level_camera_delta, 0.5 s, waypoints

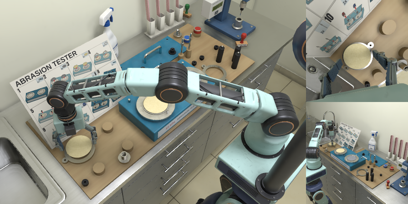R -276 950 591, 1 100 -1, 97 -1 24, 112. Base. Camera 1002, 1 76 65, 100 -1 0

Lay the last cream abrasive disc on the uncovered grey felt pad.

R500505500501501500485 B500500500
